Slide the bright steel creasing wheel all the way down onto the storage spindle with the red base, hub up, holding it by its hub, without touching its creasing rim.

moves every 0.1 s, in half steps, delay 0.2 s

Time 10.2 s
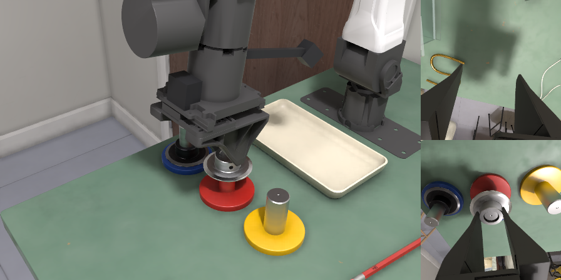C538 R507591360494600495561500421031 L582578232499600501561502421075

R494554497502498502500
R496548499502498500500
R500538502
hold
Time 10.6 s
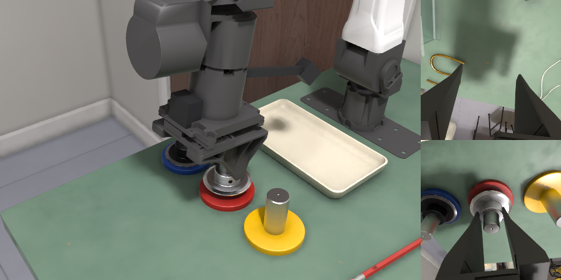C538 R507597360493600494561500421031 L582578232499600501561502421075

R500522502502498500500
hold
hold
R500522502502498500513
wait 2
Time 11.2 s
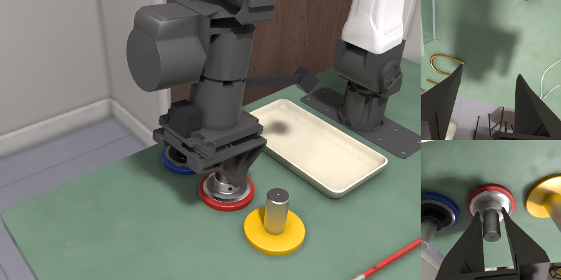C538 R507599360494600495561500421031 L582578232499600501561502421075

hold
R502496502
R509460509504498499500
R514424512506498497500
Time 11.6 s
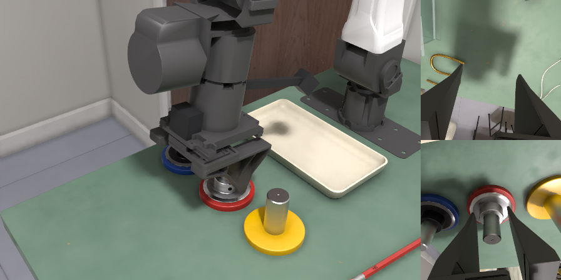C538 R507600360494600494561500421044 L582578232499600501561502421075

R518388515
R513364512
R511360510502498502500
R511378510502498502500
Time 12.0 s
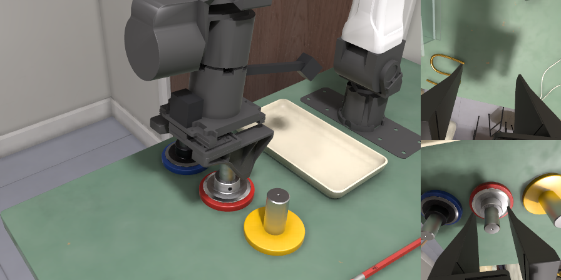C538 R507593360495600496561500421044 L582578232499600501561502421075

R509406509502498500500
R509434509502498500500
hold
R509472509
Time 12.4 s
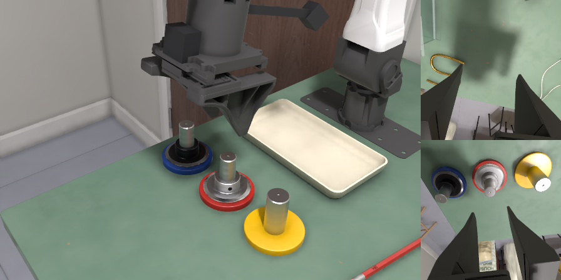C538 R506577359492599493561500421044 L582578232499600501561502421075

hold
hold
hold
hold
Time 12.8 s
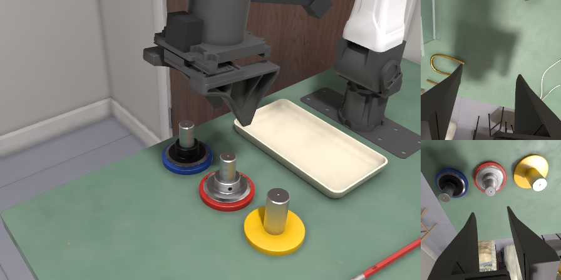C538 R507576360493600494561500421044 L582578232499600501561502421075

hold
hold
hold
hold
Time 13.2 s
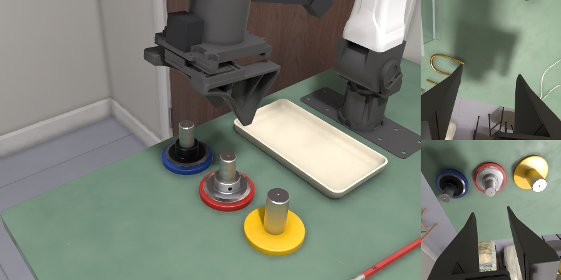C538 R507576360494600495561500421044 L582578232499600501561502421075

hold
hold
hold
hold
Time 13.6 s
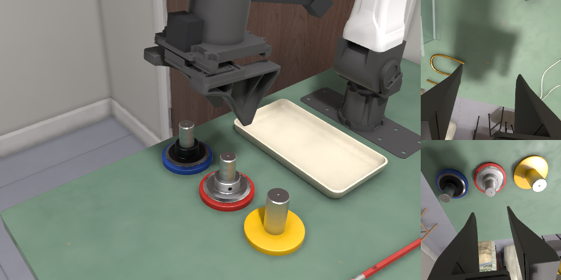C538 R507575360494600495561500421044 L582578232499600501561502421075

done
